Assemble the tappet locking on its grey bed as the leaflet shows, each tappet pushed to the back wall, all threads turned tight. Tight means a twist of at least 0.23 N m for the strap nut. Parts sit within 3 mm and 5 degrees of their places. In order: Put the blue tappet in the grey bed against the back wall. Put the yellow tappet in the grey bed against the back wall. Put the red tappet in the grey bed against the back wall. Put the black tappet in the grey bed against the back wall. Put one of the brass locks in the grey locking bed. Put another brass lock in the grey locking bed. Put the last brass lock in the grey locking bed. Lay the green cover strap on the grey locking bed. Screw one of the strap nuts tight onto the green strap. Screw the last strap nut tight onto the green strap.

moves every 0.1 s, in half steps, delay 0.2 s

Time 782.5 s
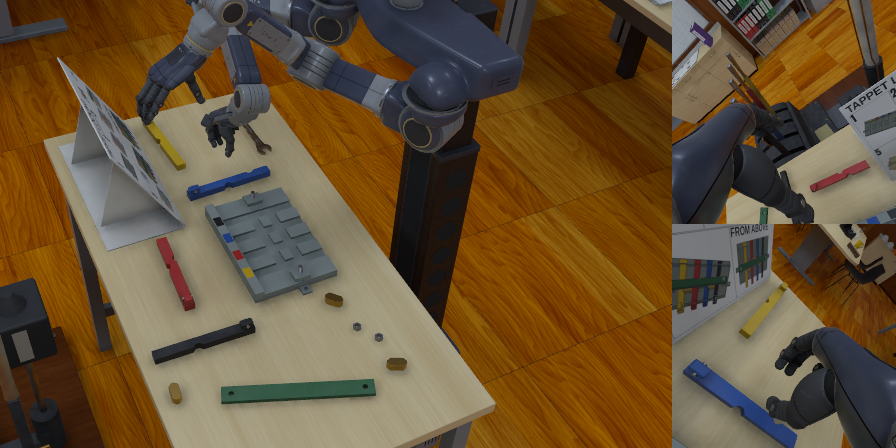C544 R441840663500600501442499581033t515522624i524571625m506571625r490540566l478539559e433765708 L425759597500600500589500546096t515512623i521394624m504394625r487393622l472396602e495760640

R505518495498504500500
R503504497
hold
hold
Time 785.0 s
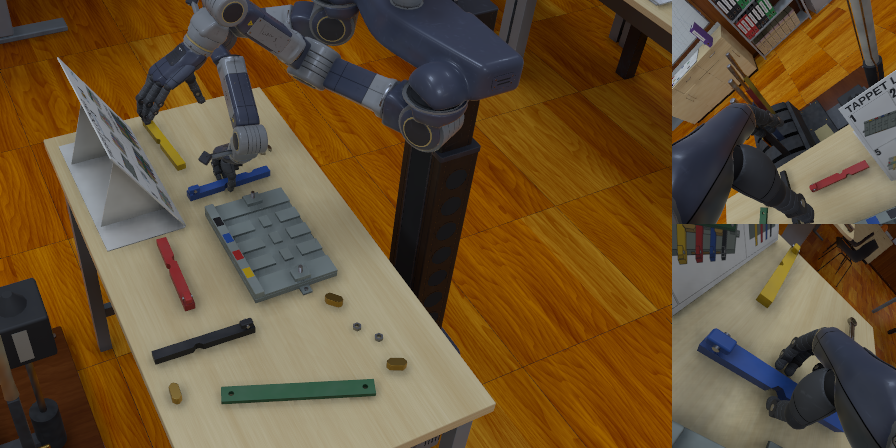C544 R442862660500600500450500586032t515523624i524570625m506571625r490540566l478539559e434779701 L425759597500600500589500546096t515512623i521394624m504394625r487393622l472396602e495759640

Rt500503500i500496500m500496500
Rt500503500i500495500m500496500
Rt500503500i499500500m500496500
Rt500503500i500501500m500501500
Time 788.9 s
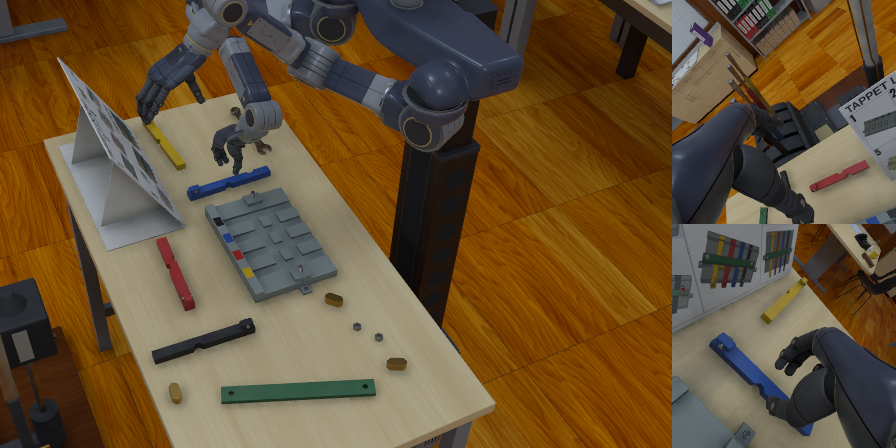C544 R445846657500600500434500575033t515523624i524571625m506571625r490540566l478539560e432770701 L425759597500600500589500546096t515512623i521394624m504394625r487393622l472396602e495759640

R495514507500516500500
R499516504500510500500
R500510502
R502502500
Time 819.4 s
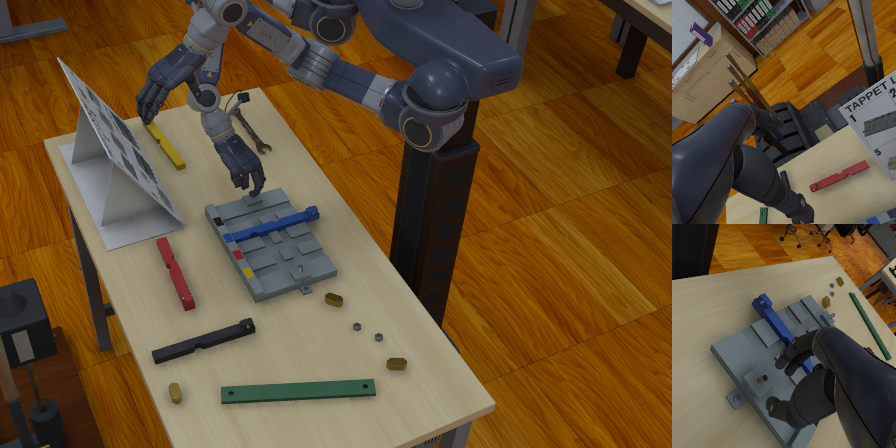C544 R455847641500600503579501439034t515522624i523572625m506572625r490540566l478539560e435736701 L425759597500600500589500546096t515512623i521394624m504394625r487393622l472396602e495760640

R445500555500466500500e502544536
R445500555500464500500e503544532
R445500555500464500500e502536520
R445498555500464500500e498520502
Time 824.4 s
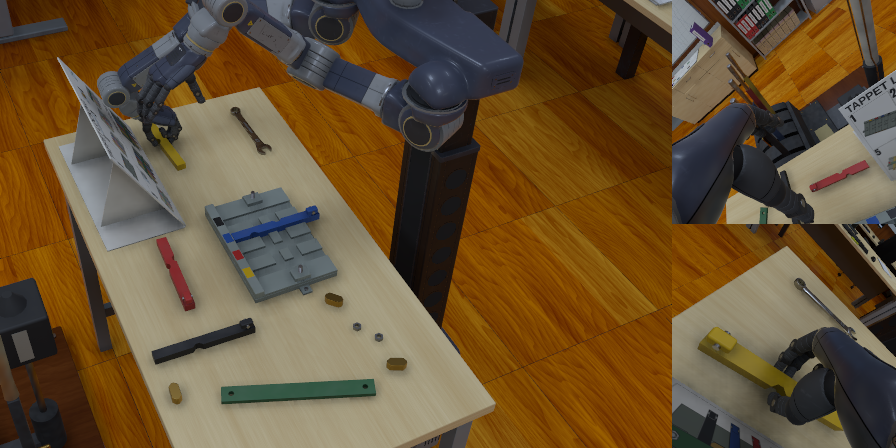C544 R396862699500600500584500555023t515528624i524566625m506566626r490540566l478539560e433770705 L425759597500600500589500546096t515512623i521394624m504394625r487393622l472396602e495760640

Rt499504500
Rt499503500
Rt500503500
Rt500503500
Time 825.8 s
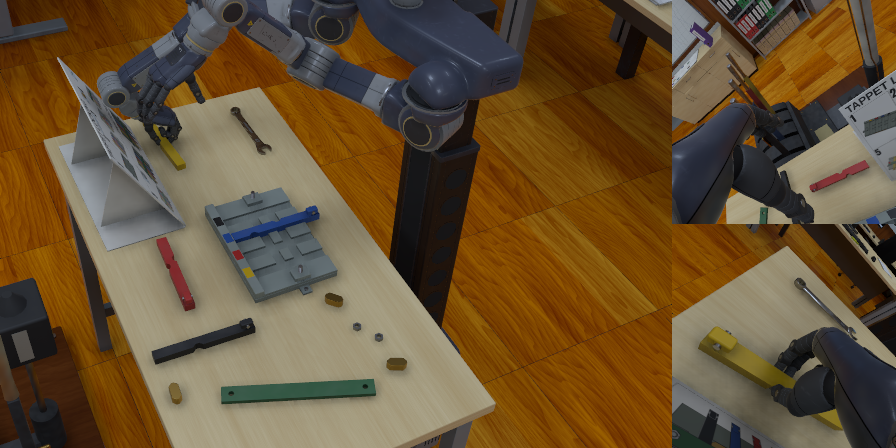C544 R396862699500600500584500555011t515539624i524565625m506565625r490540563l479539557e433770705 L425759597500600500589500546096t515512623i521394624m504394625r487393622l472396602e495760640

R504478499m500487495r500500497l500500498
R504462499r500500497l500500498
R510446492500504500500
R524428478500510500500
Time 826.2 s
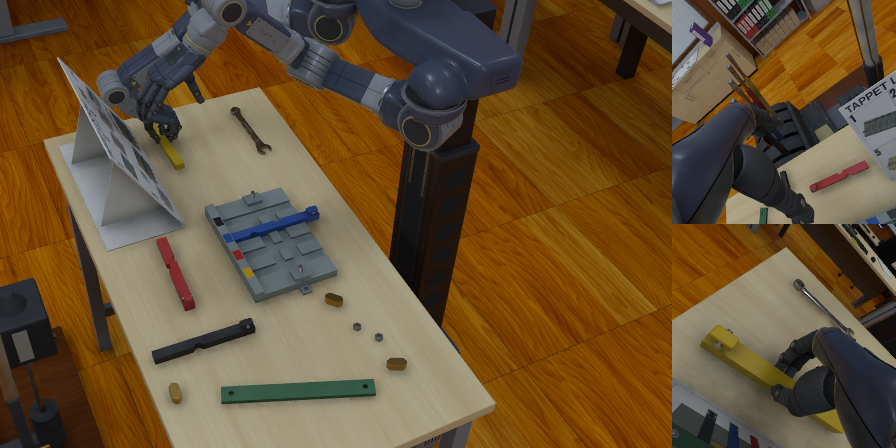C544 R396860699500600500584500555011t515538624i523565625m506565625r491540560l479539554e433769706 L425759597501600500589500546096t515512623i521394624m504394625r487393622l472396602e495760640

R542430460500518500500r499501498l500501499
R560450439500528500500
R571472425500534500500
R572484420500536500500t502523489r500502499l500501499
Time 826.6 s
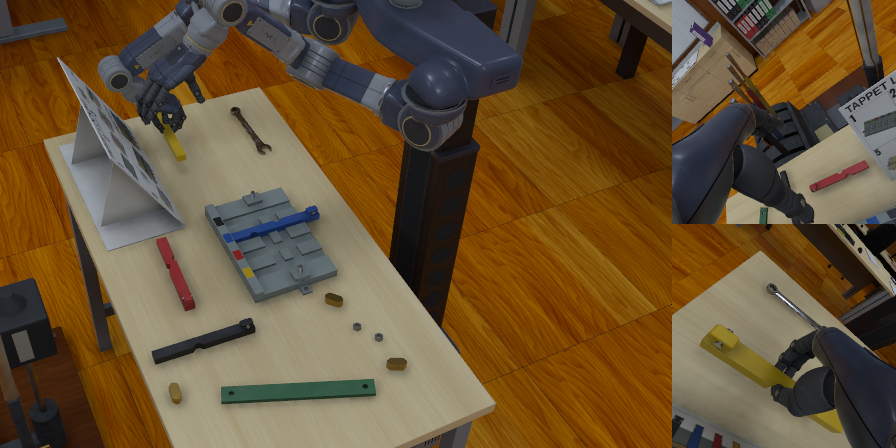C544 R402848692500600500589500546011t516539624i523565625m506565625r490540557l479540552e434759711 L425759597500600500589500546096t515512623i521394624m504394625r487393622l472396602e495759640

R573492422500536498500e501498504 Le498498498
R575496422500536498500e500500500
R574496420498536500500e500504502
R576494419498536500500e500504502 Le500500500
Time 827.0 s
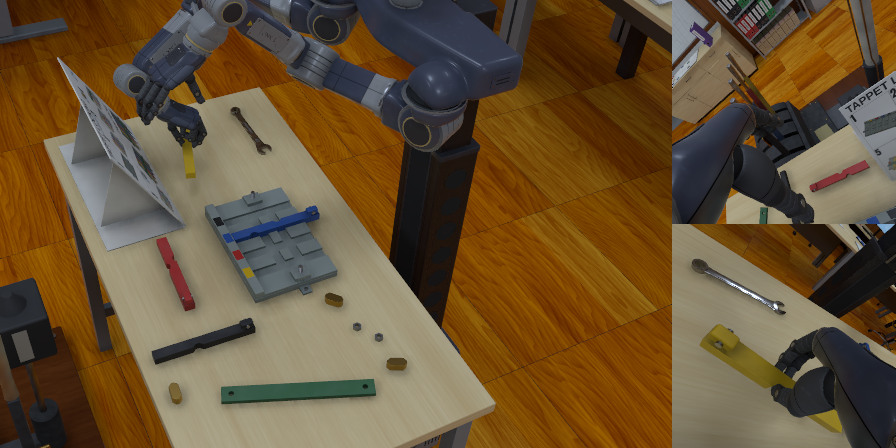C544 R418846675500600501598500520011t515539623i523565625m506565625r490542556l478541551e435756714 L425759597500600500589500546096t515512623i521394624m504394625r487393622l472396602e495759640

R577494421498538500500e500504500
R574494420498538500500e500504498
R574494420498536498500e497508495
R576494419498536498500e495506487 Le500498500
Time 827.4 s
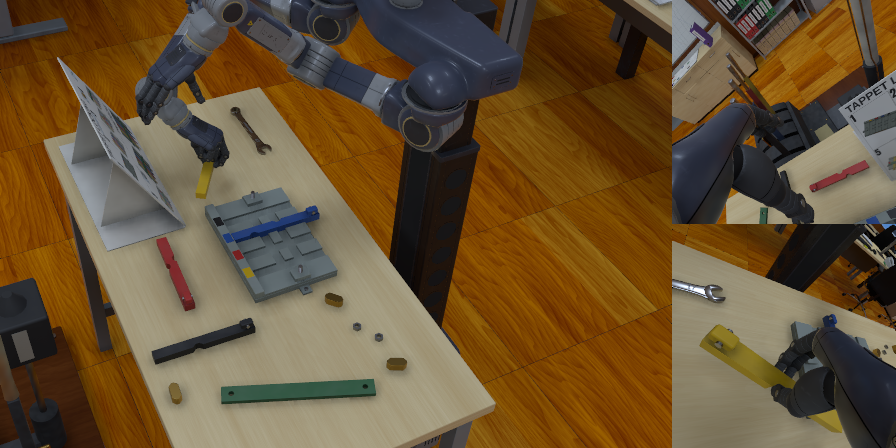C544 R434846658499600501600501492011t515539623i523565625m506565625r490542556l478541551e435756714 L425759597500600500589500546096t515512623i521394624m504394625r487393622l472396602e495759641

R574496420498536500500
R574496420498536500500
R576494419498538500500
R576494419498538500500
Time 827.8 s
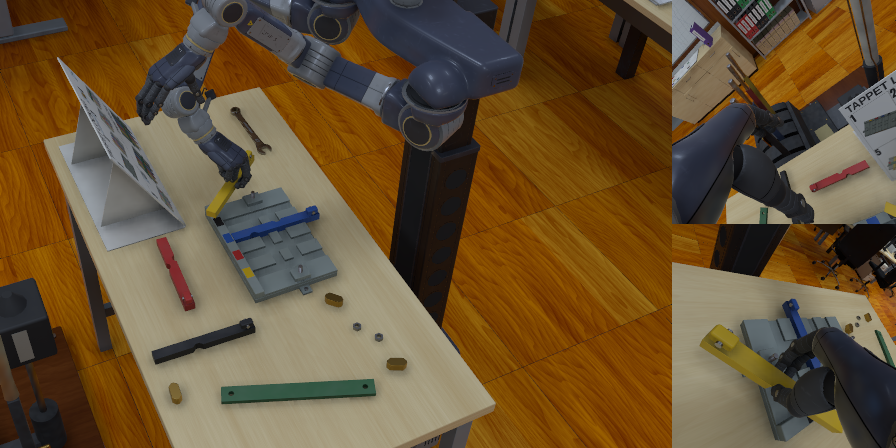C544 R450846641500600501594501466011t515538623i523565625m506565625r490542556l478541551e434757712 L425759597500600500589500546096t515512623i521394624m504394625r487393622l472396602e495759641

R574494420498536500500
R574496420498536500500
R574496420498536500500
R574494418498536500500t501523490r500501499l500501500
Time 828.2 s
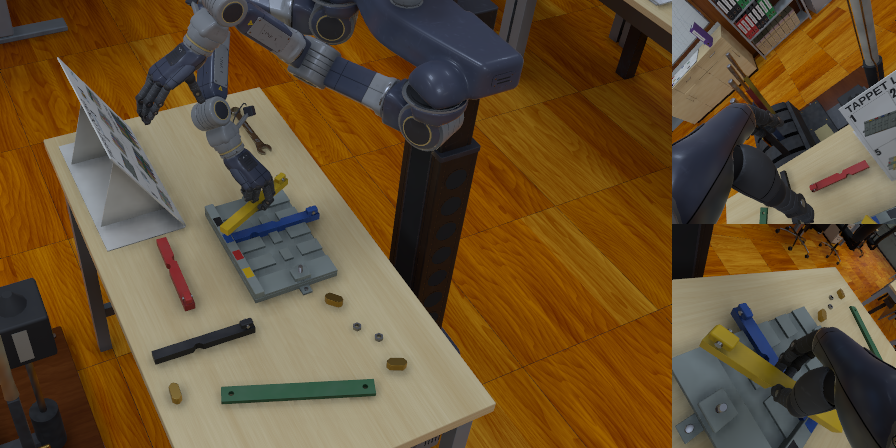C544 R466846624500600502581501441011t515539623i523565625m506565625r490542556l478541551e432755702 L425759597500600500589500546096t515512623i521394624m504394625r487393622l472396602e495759641

R572496420498536500500
R570500427498534500500
R561502435496528501500
R546504451496520501500
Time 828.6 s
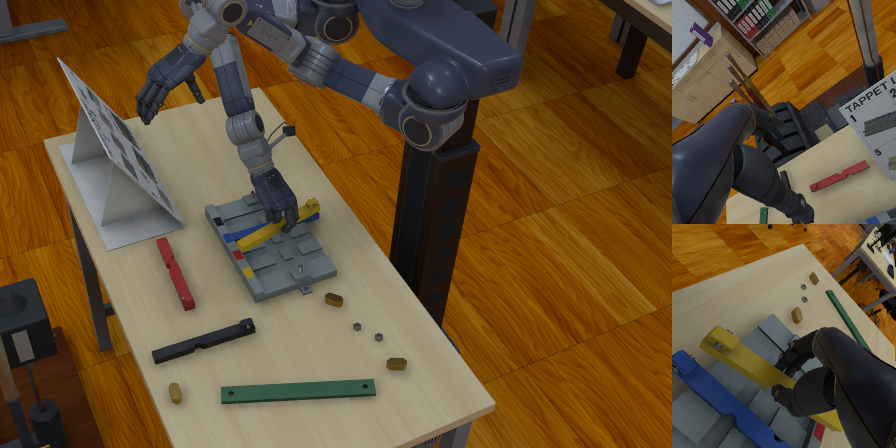C544 R481846607501600502562501421011t515538623i523565625m506565625r490543556l478542551e432745677 L425759597500600500589500546096t515512623i521394624m504394625r487393622l472396602e495759641

R531508464496514501500e550480421
R522510472498512500500e527504455
R516514482498508502500e512518473
R512520489498506502500e504526481
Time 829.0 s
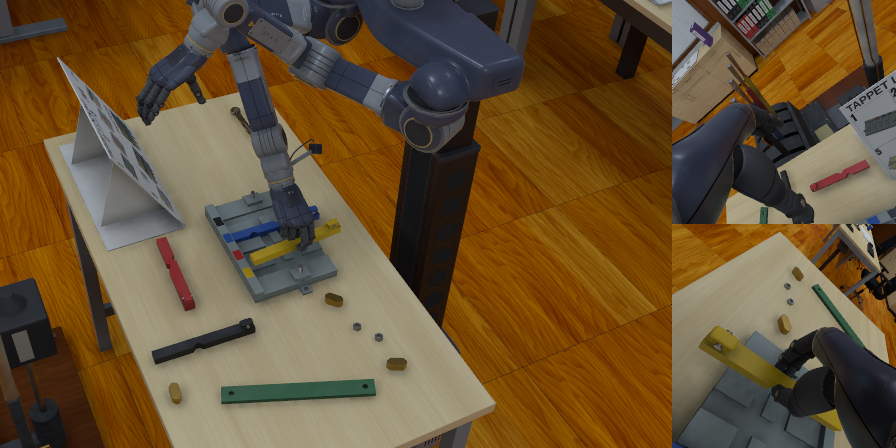C544 R490849597501600501549500413011t515538624i523565625m506565625r490543556l478542551e445733650 L426759596500600500589500546096t515512623i521394624m504394625r487393622l472396602e495759641

R507516494e500522490
Re500510498
hold
hold
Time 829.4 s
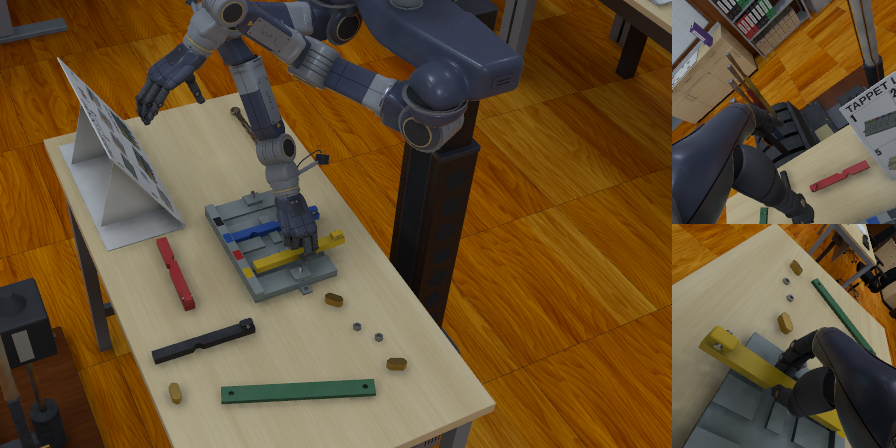C544 R492853595500600500546500411011t515538624i523565625m506565625r490543556l478542551e446738645 L425759597500600500589500546096t515512623i521394624m504394625r487393622l472396602e495759641

R502500500
R502508500
R502508500
R502504500
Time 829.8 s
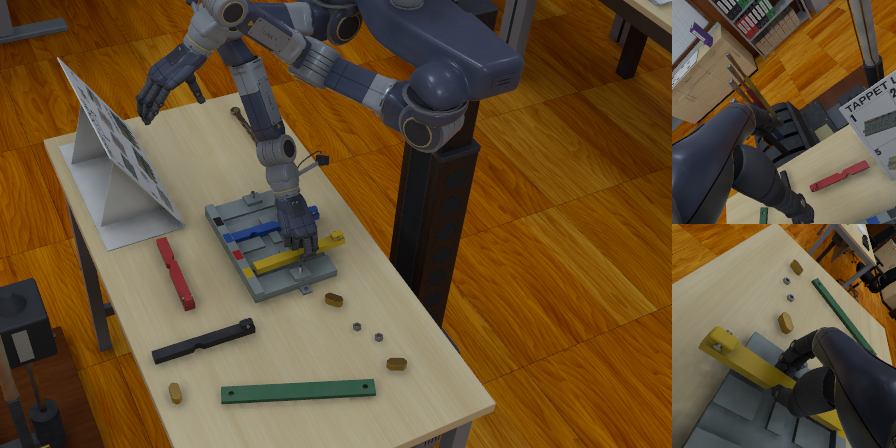C544 R492854595500600500546500411011t515538624i523565625m506565625r490543556l478542551e446738645 L425759597500600500589500546096t515512623i521394624m504394625r487393622l472396602e495759641

R502500500
R502500500
R500498500
R498496498
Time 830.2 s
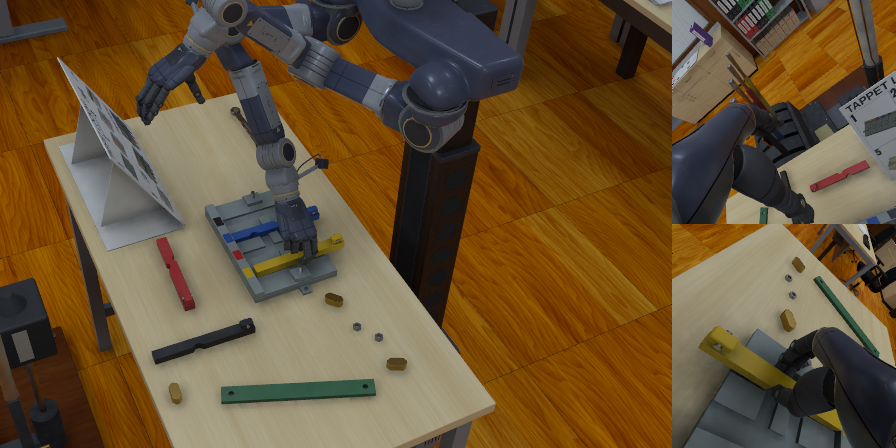C544 R492856595500600500546500411011t515538624i523565625m506565625r490543556l478542551e446741645 L425759597500600500589500546096t515512623i521394624m504394625r487393622l472396602e495759641

R497496497
R497496497
R500498498
hold
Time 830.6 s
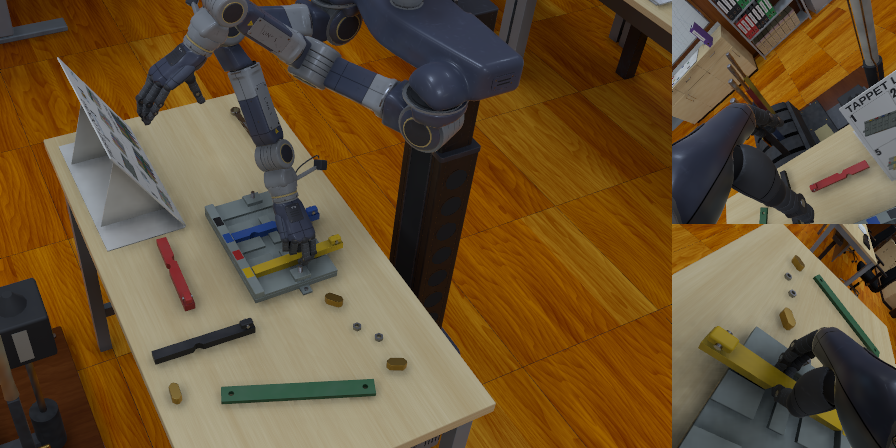C544 R491857594500600500546500411011t515538624i523565625m506565625r490543556l478542551e445741645 L425759597500600500589500546096t515512623i521394624m504394625r487393622l472396602e495759641

hold
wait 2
L503498497
L503492495501498504500e492504490
L500486490501494506500e491508488
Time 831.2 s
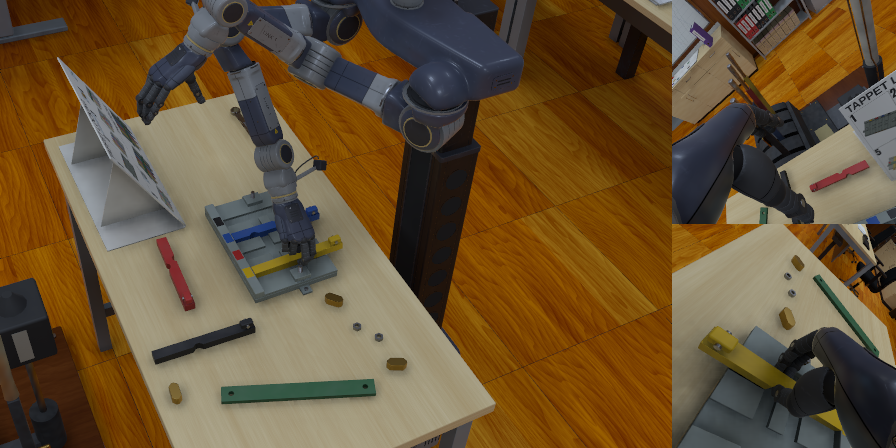C544 R491857594500600500546500411011t515538624i523565625m506565625r490543556l478542551e445742646 L425759597500600500589500546096t515512623i521394624m504394625r487393622l472396602e495759641

L498482484500492508500e491504488
L499474478501492512500e488502484
L500468473502488516500e482506475
L500462471502486518500e478510468
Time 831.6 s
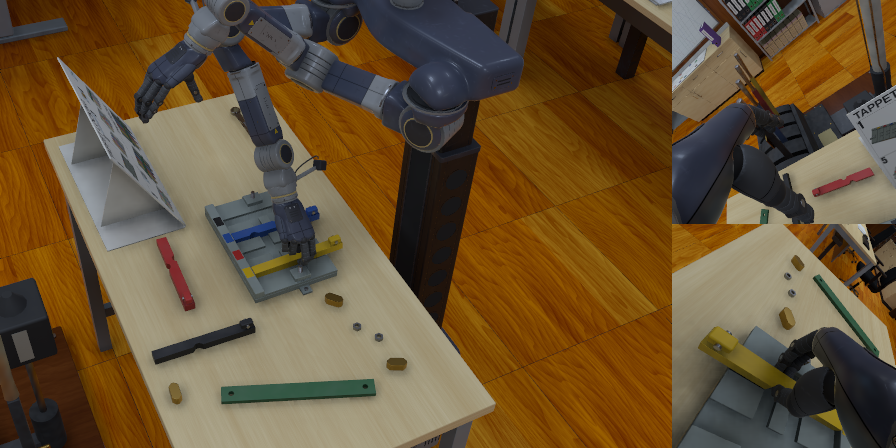C544 R491857594500600500546500411011t515538624i523565625m506565625r490543556l478542551e445742646 L424756594495600500586504550096t515512623i521394624m504394625r487393622l472396602e494760639

L499456467502486520500e478510464
L500450465501486522500e480508466
L502446465500484527500e479510462
L503442467500484529500e477516454
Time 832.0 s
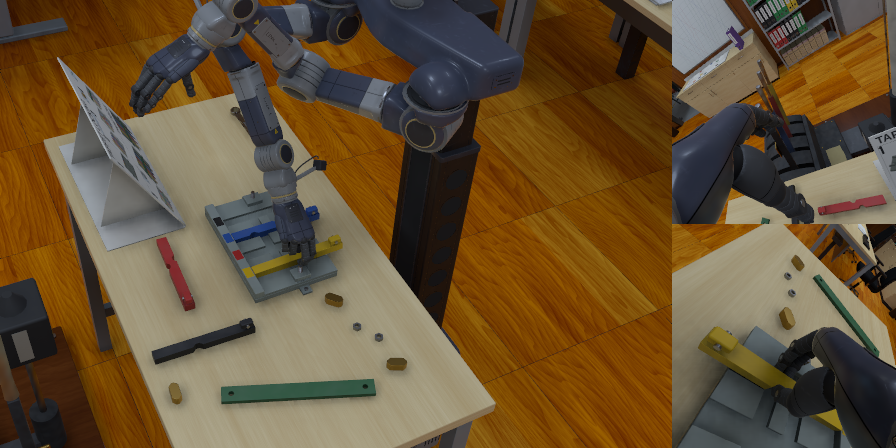C544 R491857594500600500546500411011t515538624i523565625m506564625r490543556l478542551e445742645 L423747587481598500579515559096t515512623i521394624m504394625r487393622l472396602e490762633

L505440468500486529500e475514444
L506438470498486529500e477512442
L509438475497488531500e480516439
L511440483497490531500e481514433
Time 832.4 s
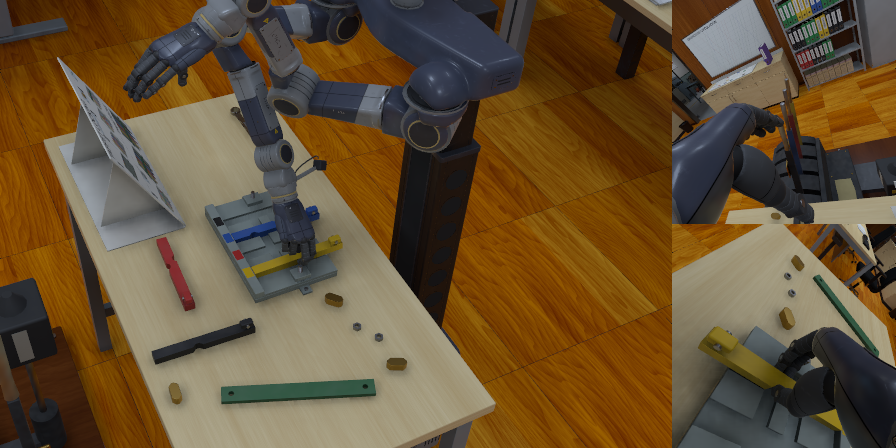C544 R491857594500600500546500411011t515538624i523565625m506564625r490543556l478542551e445742646 L422733580461592496567532567096t515512623i521394624m504394625r487393622l472396602e485764623

L512444489494492530500e483516426
L513450495492496526500e486514421
L515456501487502523500e491512416
L520466506482506518500e496512411
